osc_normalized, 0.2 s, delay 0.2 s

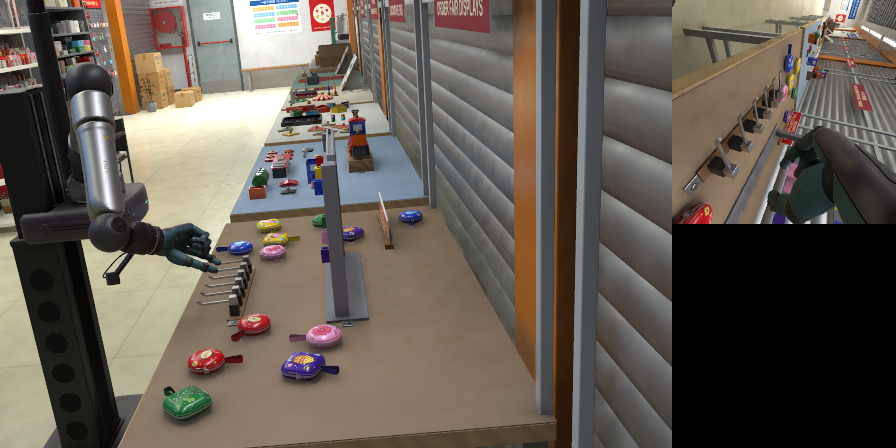R 412 -366 126, 84 0 -55, 0 100 0, 17, tips 15 24 124, 15 69 125, 6 44 74, -10 40 66, -21 39 60. Base. Camera 702 -1714 617, -1 95 -30, 100 -1 -9

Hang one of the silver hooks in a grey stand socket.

[0.020, -0.007, -0.103, 0.000, 0.000, 0.000, 0.64, 0.000, 0.000, 0.000, 0.000, 0.000, 0.000, 0.000, 0.000, 0.000, 0.000, 0.000, 0.000, 0.000, 0.000, 0.000, 0.000, 0.000, 0.000]
